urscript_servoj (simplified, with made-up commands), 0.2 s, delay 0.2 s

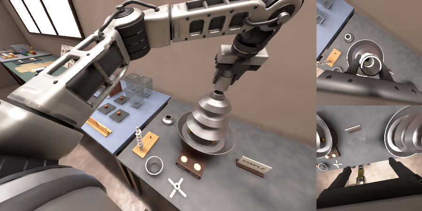R joints 128 66 -111 109 -71 98 -138, 387 -309 362, 0 0 -100, 0 -100 0, 110. L joints 112 9 -92 73 -94 94 81, 548 30 408, 40 14 -91, 33 -94 0, 47. Torso joints 407. Base. Head 31 38. Camera 114 45 573, 67 41 -61, 52 -85 0
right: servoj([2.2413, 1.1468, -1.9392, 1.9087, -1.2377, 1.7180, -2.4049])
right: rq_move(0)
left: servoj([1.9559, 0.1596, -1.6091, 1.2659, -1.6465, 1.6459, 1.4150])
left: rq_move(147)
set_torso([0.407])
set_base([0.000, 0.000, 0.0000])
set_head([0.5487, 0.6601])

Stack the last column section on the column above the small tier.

right: servoj([2.2404, 1.1474, -1.9397, 1.9093, -1.2385, 1.7170, -2.4049])
left: servoj([1.9453, 0.1691, -1.6486, 1.2992, -1.6441, 1.6058, 1.4440])
left: rq_move(170)
set_base([0.000, 0.000, 0.0001])
